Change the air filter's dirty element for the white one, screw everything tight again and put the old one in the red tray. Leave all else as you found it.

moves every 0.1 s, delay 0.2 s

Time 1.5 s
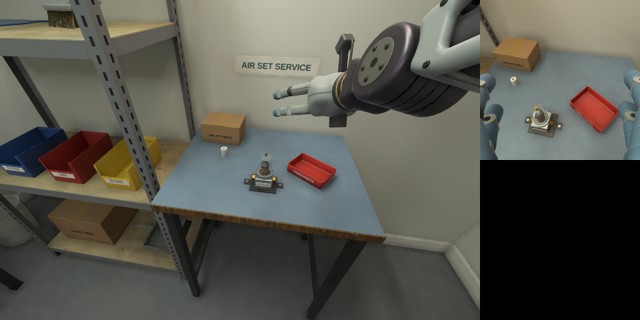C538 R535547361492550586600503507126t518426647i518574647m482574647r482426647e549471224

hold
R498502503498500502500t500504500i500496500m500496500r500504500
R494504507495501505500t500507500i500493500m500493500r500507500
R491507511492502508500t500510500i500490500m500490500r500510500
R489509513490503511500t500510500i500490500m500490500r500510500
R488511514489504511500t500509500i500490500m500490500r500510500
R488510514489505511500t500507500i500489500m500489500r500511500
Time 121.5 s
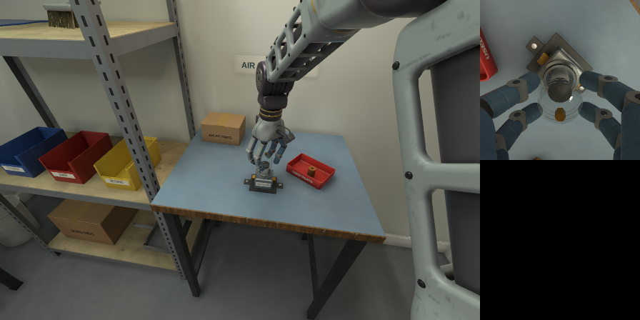C538 R516600379500600500419500442039t519472646i518528647m482528646r482472646e534490300

R500500500500452500500
R500500499500474500500
hold
hold
hold
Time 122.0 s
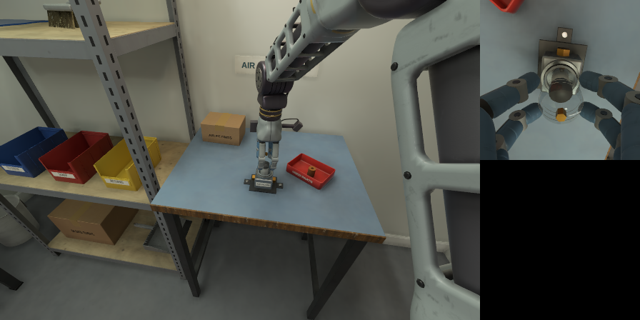C538 R516600379500600500501500400039t519472646i518528647m482528646r482472646e534490300

R500500500500501500500t500501500i500498500m500499500r500501500
R500500500500502500500t500505500i500495500m500496500r500505500
R500500500500505500500t500508500i500491500m500492500r500508500
R500500500500507500500t500511500i500489500m500490500r500511500
R500500500500511500500t500502499i500496499m500497499r500503499
R500500500500516500500t500508497i500487495m500489496r500512496
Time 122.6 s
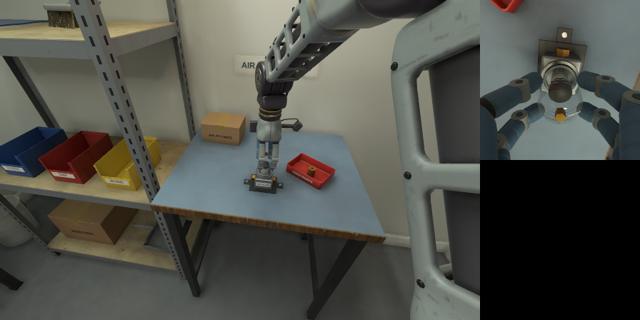C538 R516600379500600500498500400031t519477646i518524647m482525646r482476646e534490300

R500501500500526500500t500515493i500477489m500478491r500521490
R500500500500536500500t500519492i500473487m500474489r500526488
R500499501500547500500t499514495i500479492m500480493r500520492
R500499501500554501500
R500499500500559501500
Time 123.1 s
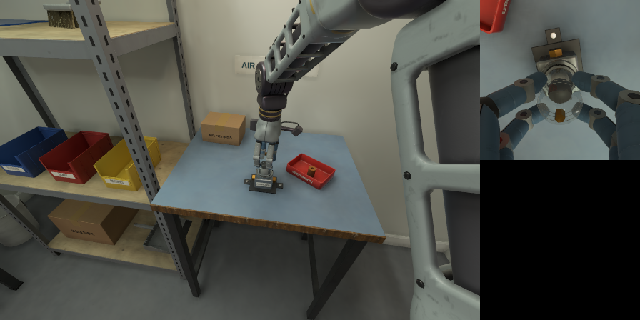C538 R516600379500600500462500407023t519481645i518520646m482520645r482480645e534490300

R500499500500560500500t499515494i500476490m500478491r500523491
R500499501500560500500t499518493i500473488m500474489r500526489
R500499501500560500500t499520491i500471486m500472487r500529487
R500499501500560500500
R500499500500560500500r500528487
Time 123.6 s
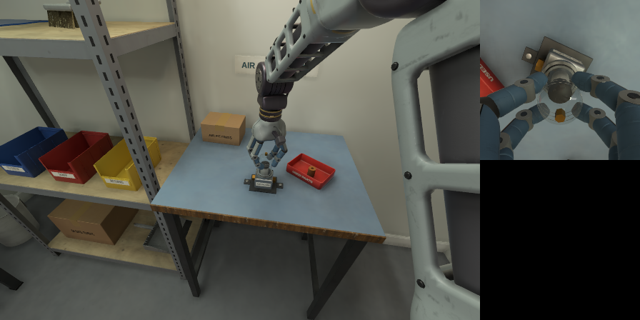C538 R516600379500600500404500471023t519481646i518520646m482520646r482480645e534490300

R500499500500560501500
R500499501500560501500
R500499501500559501500
R500499501500559500500
R500499500500560500500
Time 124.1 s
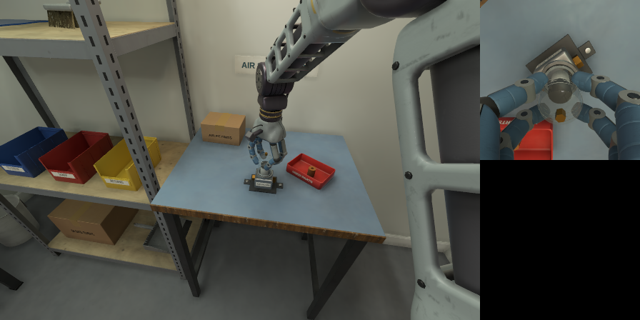C538 R516601379500600500434500575022t519481645i518519646m482520645r482481645e534490300

R500499501500560500500
R500499501500560501500
R500499501500560501500
R500499500500560501500
R500499500500560500500
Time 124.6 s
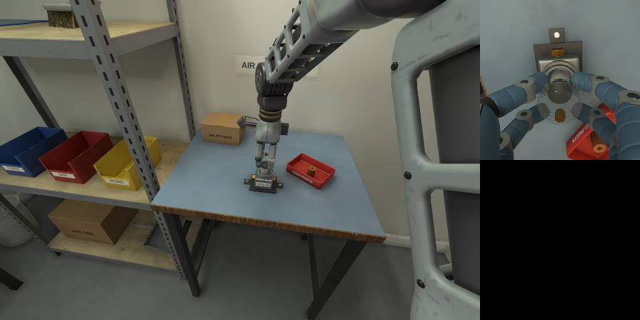C538 R516601379500600500530500595022t519481645i518519646m482520645r482481645e534490300

R500499501500560500500
R500499501500560500500
R500499500500560501500
R500499500500559501500
R500499500500559500500
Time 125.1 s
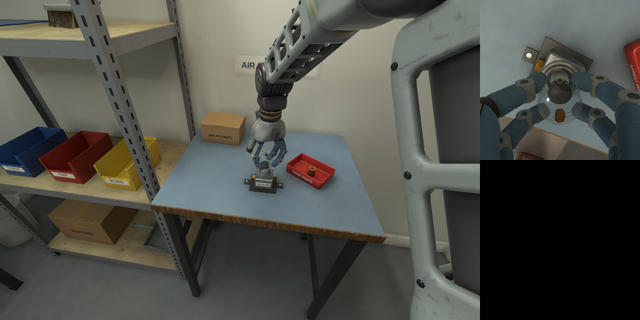C538 R516601379500600500598500522022t519481645i518519646m482520645r482481645e534490300

R500499501500560500500t499516493i500474488m500476489r500525489
R500499501500560500500t499514495i500478491m500480492r500521492
R500499500500556501500t499516493i500475489m500476490r500524490
R500499500500537500500t499518492i500472487m500473488r500527488
R500499500500516500500t499519492i500471486m500472487r500528487
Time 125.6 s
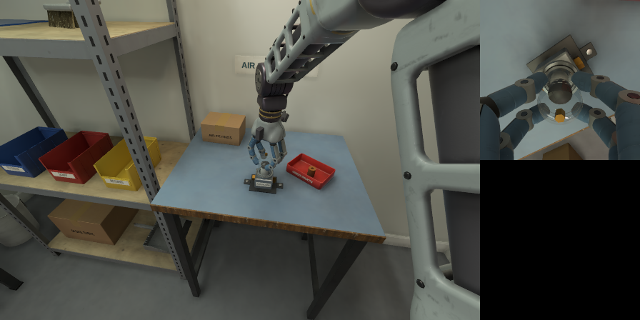C538 R516601379500600500569500427022t519481645i518519646m482520645r482481646e534490300

Rt499513495i500479492m500480492r500520492
Ri500480492m500481492r500519492
Rt499515494i500477490m500478491r500522491
Rt499517493i500474488m500475489r500525489
Rt499516493i500476489m500477490r500523490
Rt499513495i500480492m500481492r500519492
R500498501
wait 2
R500498500500499500500t500506498i500489497m500490497r500510497
R500498500500498500500t500499500i500499500m500499500r500501500
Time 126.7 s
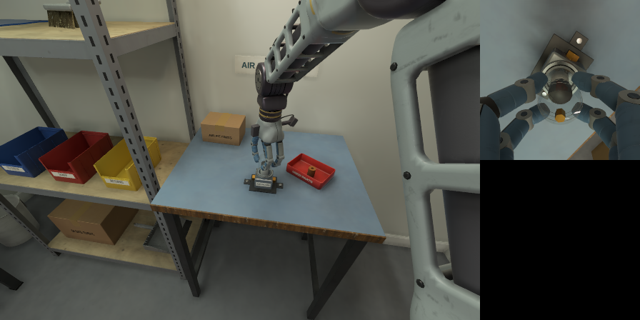C538 R516601379500600500542500409023t519481646i518520646m482520645r482480646e534490300

R500499500500497500500i500501500m500501500r500499500
R500499500500495500500
R500499500500492500500t500500499i500500499m500500499r500500499
R500499500500488500500t500499500i500500499m500501500r500499500
R500500500500479500500t500495500i500504500m500504500r500496500
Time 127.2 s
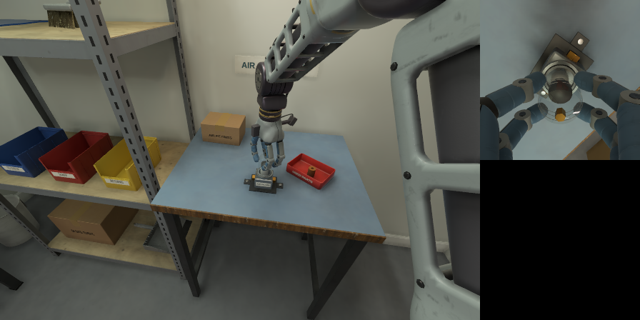C538 R516600379500600500546500411027t519479646i518522647m482522646r482478646e534490300

R500500500500469500500t499493501i500505500m500506501r500494500
R500500500500458500500t499495501i500505500m500506501
R500500500501451500500i500503500m500503500r500497500
R500500500501446500500
R500500500500445500500m500499500
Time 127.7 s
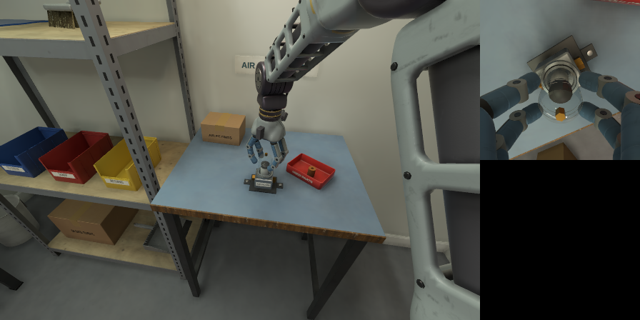C538 R516600379500600500584500446039t518473647i518528646m482528646r482472646e534490300

R500500500500445500500
R500500500500445500500
R500500500500445500500
R500500500500448500500
R500500500501466500500
